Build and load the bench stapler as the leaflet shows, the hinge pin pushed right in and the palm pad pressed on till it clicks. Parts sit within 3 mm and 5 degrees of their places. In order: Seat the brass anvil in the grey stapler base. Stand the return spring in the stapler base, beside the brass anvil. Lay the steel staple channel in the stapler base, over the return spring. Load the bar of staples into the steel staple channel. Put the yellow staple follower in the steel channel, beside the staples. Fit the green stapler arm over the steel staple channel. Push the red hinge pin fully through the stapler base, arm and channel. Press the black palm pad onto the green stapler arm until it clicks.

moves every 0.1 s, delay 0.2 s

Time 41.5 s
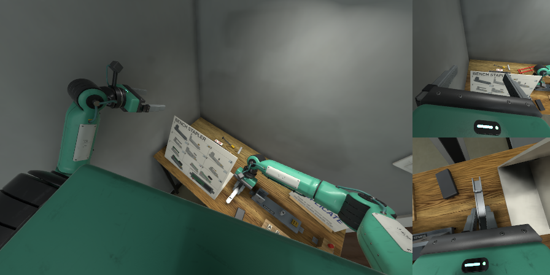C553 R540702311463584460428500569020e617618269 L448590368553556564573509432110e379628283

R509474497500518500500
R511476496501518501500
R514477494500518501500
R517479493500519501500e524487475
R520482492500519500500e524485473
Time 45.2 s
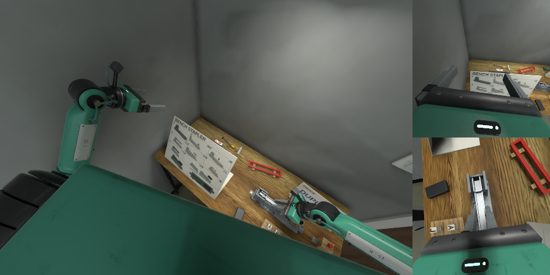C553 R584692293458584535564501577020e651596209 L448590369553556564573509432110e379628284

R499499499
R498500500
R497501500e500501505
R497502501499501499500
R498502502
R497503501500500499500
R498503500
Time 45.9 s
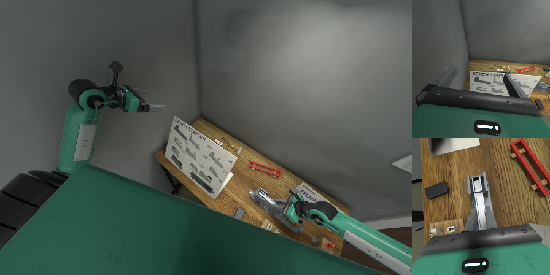C553 R583693294459585534565501576020e650597210 L448590369553556564573509432110e379628284

R498503500
R498502500
R499502499
R499501499
R499501499
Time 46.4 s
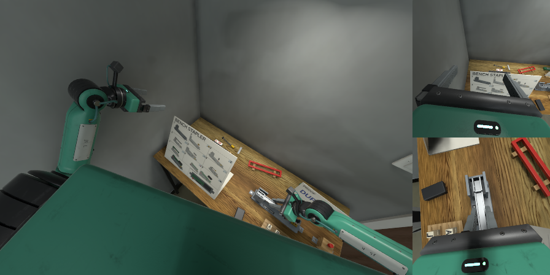C553 R582695295459585534565500576020e649599211 L448590369553556564573509432110e379628284

R499502499
R499499499
hold
hold
hold
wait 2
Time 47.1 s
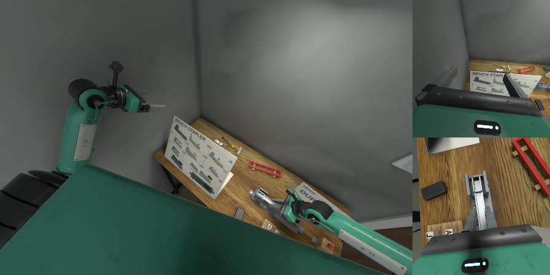C553 R582695294459585534564500576020e649599211 L448590369553556564573509432110e379628284

R499499500500500500513
hold
hold
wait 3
R500495499500500500504
R499490500499501501500
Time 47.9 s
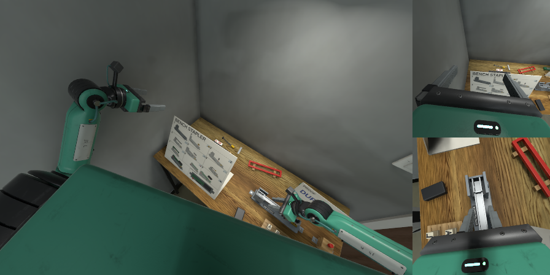C553 R582695295459585534564500576033e649599211 L448590369553556564573509432110e379628284

R498484504496502504500
R496479508494503507500
R494478514491504509500
R492481519489505511500
R490485526487506512500
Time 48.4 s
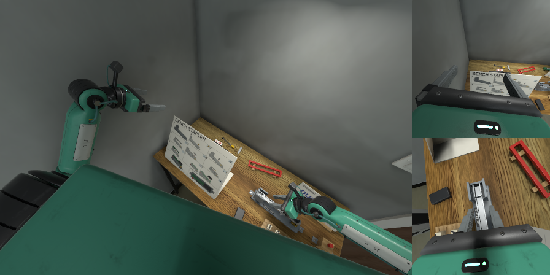C553 R581689297455584531566508574037e651597213 L448590369553556564573509432110e379628284

R489490530487508511500
R488496534487509508500
R488499537487510507500
R488501538487512505500
R489503539488514503500
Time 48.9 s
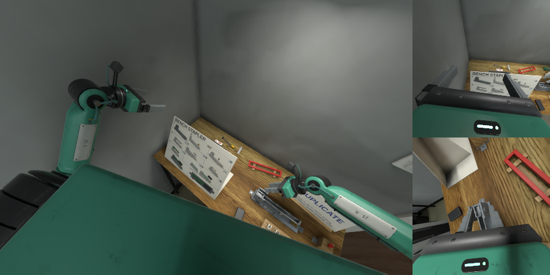C553 R576683312442580518571538560037e648602226 L448590369553556564573509432110e379628284

R489504541489515500500
R488505541491515498500
R488505539493516496500
R489506538495517494500e483502535
R489507535497517493500
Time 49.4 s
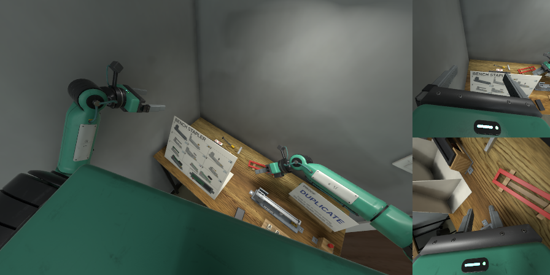C553 R569685336444581516582551527037e636610249 L448590368553556564573509432110e379628284

R489508532498517492500
R489508530499517491500
R491507529501517491500
R491508526502517491500
R492508524503517491500
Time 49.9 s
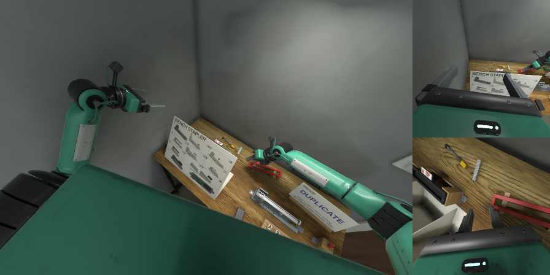C553 R563689353461589525591540499037e629611262 L448590368553556564573509432110e379628283

R493507523504516491500
R493507521504516491500
R493507520505516491500
R494507519506516491500
R495506517506515492500
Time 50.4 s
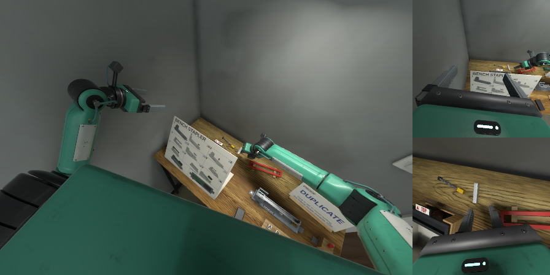C553 R559694367486592538593525472037e616616272 L448590368553556564573509432110e379628283

R496505515506513493500
R498503510505510494500
R499502506503506496500
hold
R500500499501501500500
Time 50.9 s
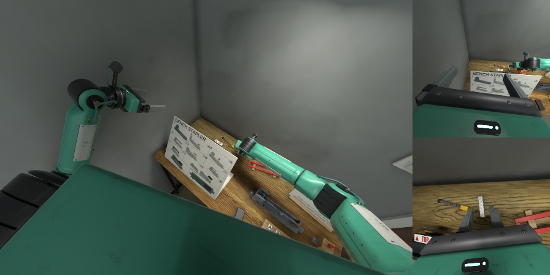C553 R556698376510587548586516451037e602621278 L448590368553556564573509432110e379628283

hold
R500499499
hold
hold
hold
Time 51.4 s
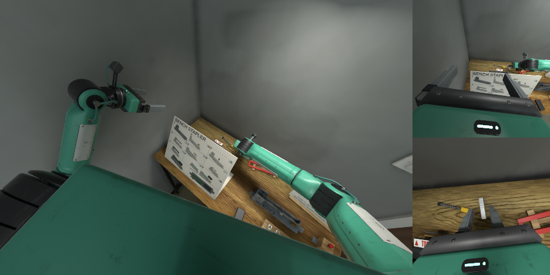C553 R556698377513587549585516449037e601622278 L448590368553556564573509432110e379628283

hold
hold
hold
R502499498
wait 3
R502499500
R503500502500500499500
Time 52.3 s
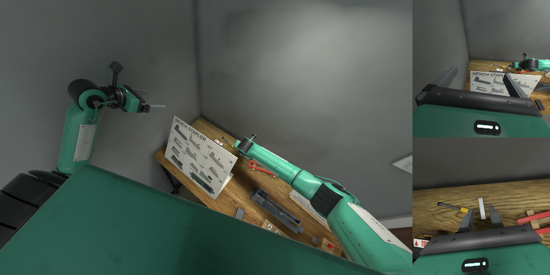C553 R556698377513587548585516449037e601622278 L448590368553556564573509432110e379628283

R504502504
R504504504500501500500
R503505503
R501506501
R500507499
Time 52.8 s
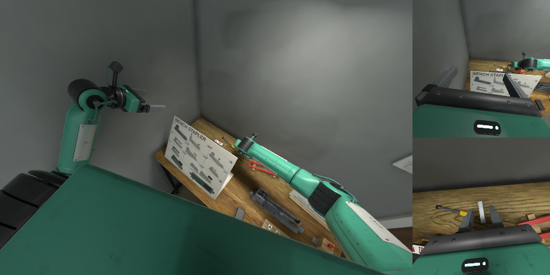C553 R558700379514587548584515448037e600622279 L448590368553556564573509432110e379628283

R499507499
R500507499e495498505
R500507500e496495507
R500505500e497495507
R499503499e498496505
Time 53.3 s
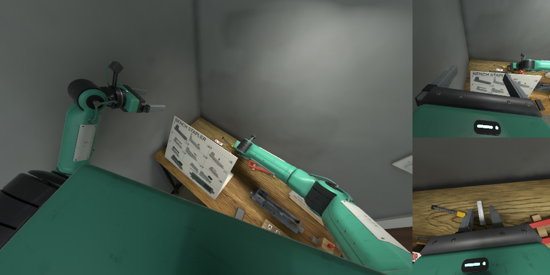C553 R558704380514587548584515448037e597622280 L448590368553556564573509432110e379628283

hold
hold
hold
R501499499500500500463
hold
hold
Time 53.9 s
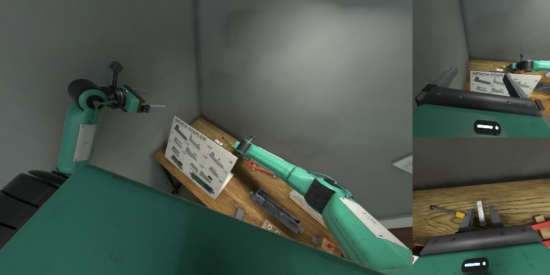C553 R557706380514587548584515448037e597621282 L448590368553556564573509432110e379628283

hold
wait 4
R501496498
R501492497500499500500
R501486496499496502500
R502481493498492503500
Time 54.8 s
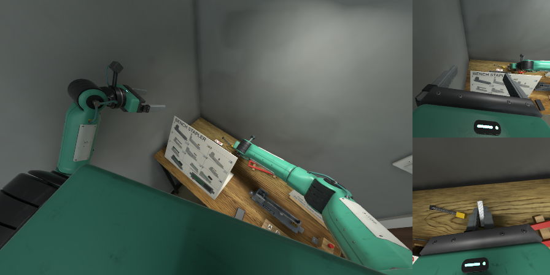C553 R557705380514587548584515448012e597620282 L448590368553556564573509432110e379628283

R505477488497489505500
R506476483496486506500
R509477480496485507500
R511479476496484507500
R512482472497484506500
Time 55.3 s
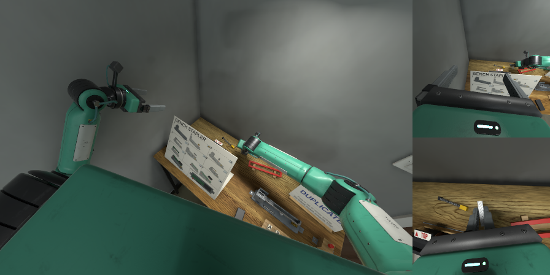C553 R559694374498589545591520465012e614614277 L448590368553556564573509432110e379628283

R514484469498483506500
R516487465498483506500
R518488464499483506500e532482475
R519489462500483505500e531481473
R519489461501483505500
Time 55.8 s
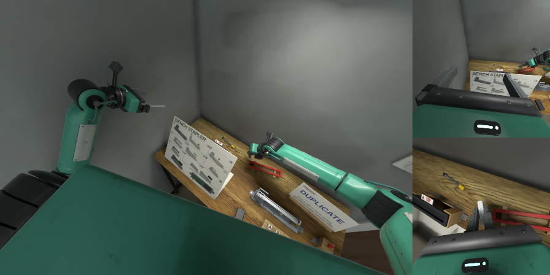C553 R565686360477590537595528489012e629607267 L448590368553556564573509432110e379628283

R519491459502483504500
R520491457503483503500
R519491455504483502500
R518492453505483500500
R517494452506483499500
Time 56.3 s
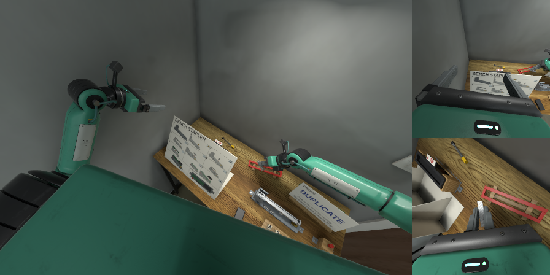C553 R577680337458586529590536524012e646596245 L448590368553556564573509432110e379628284

R515495451507484498500
R514497451507484496500
R513498451508485495500
R513501452508486494500
R512506454508487492500e506482470
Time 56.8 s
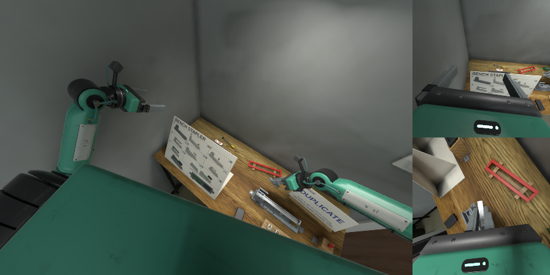C553 R586677311454585526580527554012e654587223 L448590368553556564573509432110e379628284

R511512459508488491500
R510517465507489491500
R507520473506492492500
R505520482504495494500
R503515491502497497500
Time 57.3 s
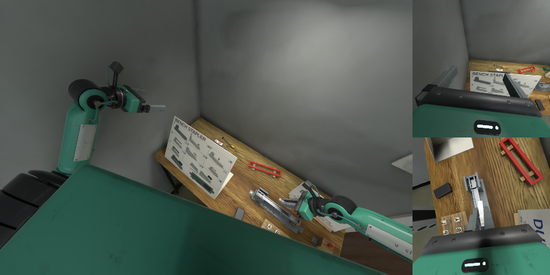C553 R592684289460587529567506574012e656581210 L448590369553556564573509432110e379628284

R501509496
R500504498500500499500
hold
hold
hold
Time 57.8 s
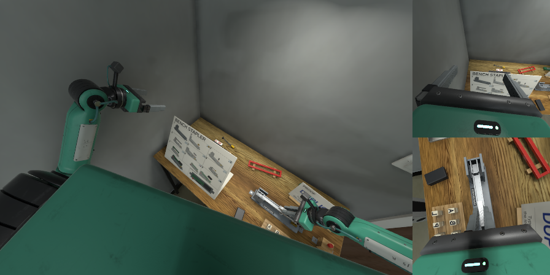C553 R593690285463588530565501576012e655583209 L448590369553556564573509432110e379628284

hold
hold
hold
R498499500
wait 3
R499500499501500500500
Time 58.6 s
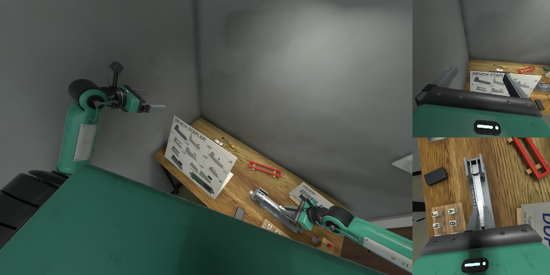C553 R593690286463588530565501576012e655583210 L448590369553556564573509432110e379628284

R498499499503500499500
R498499499504500498500
R498501499503500498500
R499502499
R499503499
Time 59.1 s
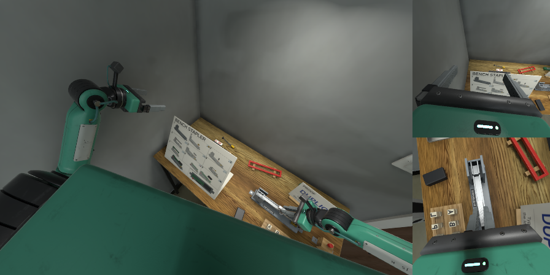C553 R592690285465587534565497576012e655584209 L448590369553556564573509432110e379628284

R499504499
R500503499
R500502499
R499502499
hold
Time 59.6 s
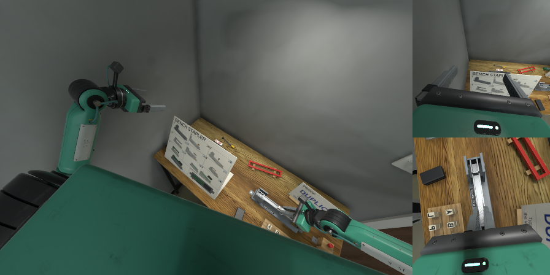C553 R592692285465587534565496576012e655585209 L448590369553556564573509432110e379628284

R499500499
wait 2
R502499497
R505499495
R508500492
R511500490
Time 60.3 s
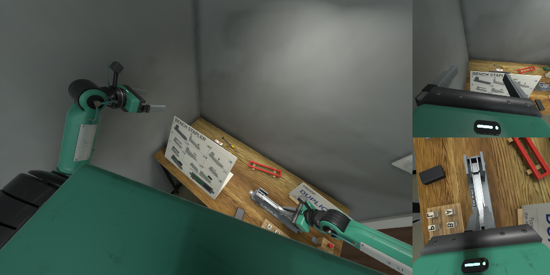C553 R593692285465587534565496576012e655585209 L448590369553556564573509432110e379628284

R512499489
R511499490
R509500491
R506501494
R503501497
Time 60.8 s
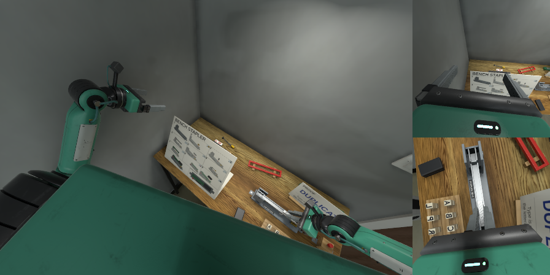C553 R598692281465587534565496576012e656581205 L448590369553556564573509432110e379628284

R501500498
hold
hold
hold
R499500499500500499513
hold
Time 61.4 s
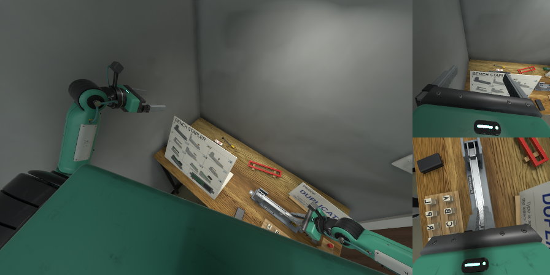C553 R600693279465587534565496576012e656580204 L448590369553556564573509432110e379628284

R499499499500500500500
hold
hold
hold
R498495501500500500512
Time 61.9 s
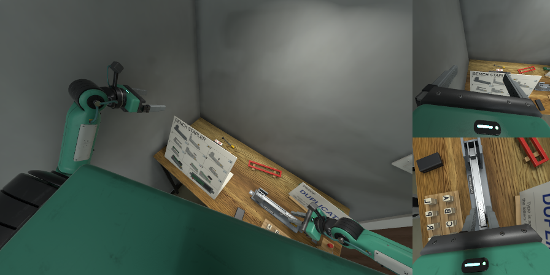C553 R600693279466588534565496576025e656580204 L448590369553556564573509432110e379628284

R496489504500500501500
R492482513499501502500
R487479524498501504500
R481482535497501505500e501507525
R477489542497502505500e498515535
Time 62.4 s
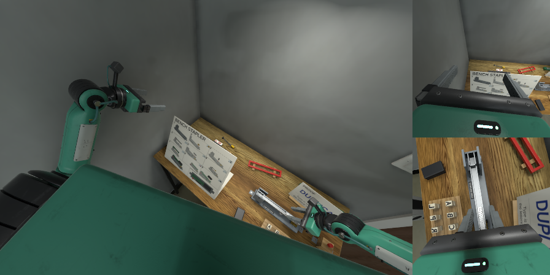C553 R598688283464587533565498576037e656579205 L448590369553556564573509432110e379628284

R476496545497502505500e495520539
R476501545498502505500
R477504542498502504500
R478504541499502503500
R478505541499503503500
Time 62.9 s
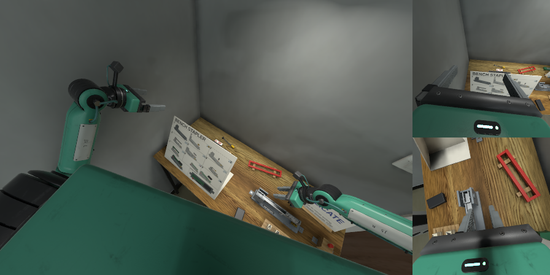C553 R586685306456585530567509573037e654587222 L448590368553556564573509432110e379628284

R477506542499503503500
R477506546500503503500
R476506548500503503500e478517542
R476506547500503502500e476515542
R476506547501503502500e473515539
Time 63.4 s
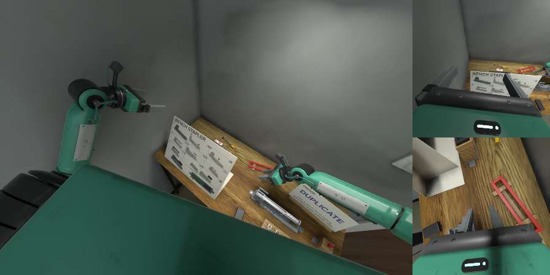C553 R572689334452583530570515569037e643601248 L448590368553556564573509432110e379628284

R476506546501503502500
R476505546501503502500
R476506546502504502500
R477507546502504501500
R478506543502503500500
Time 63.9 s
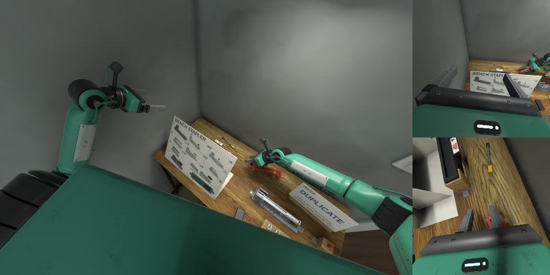C553 R560692358451580533573517566037e631607264 L448590368553556564573509432110e379628283

R479506541502503500500
R481506537502503501500
R484505532503503500500
R489504523
R493502514502502500500
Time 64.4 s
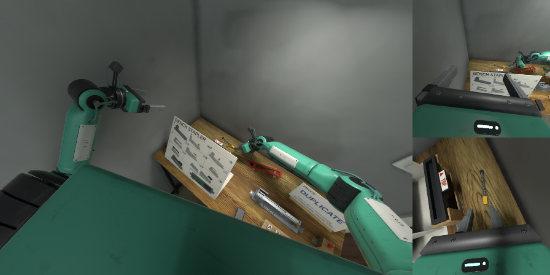C553 R547697382452578539577516562037e606614282 L448590368553556564573509432110e379628283

R498500505
R500500500
hold
hold
hold
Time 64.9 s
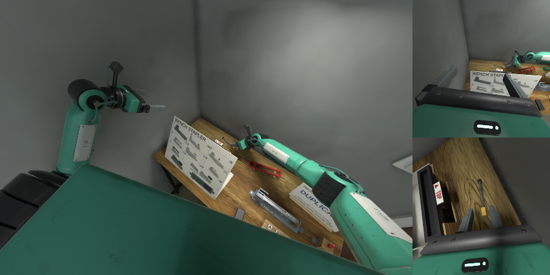C553 R545698386452578541578515561037e601614285 L448590368553556564573509432110e379628283

hold
hold
R501498498
R502498498
hold
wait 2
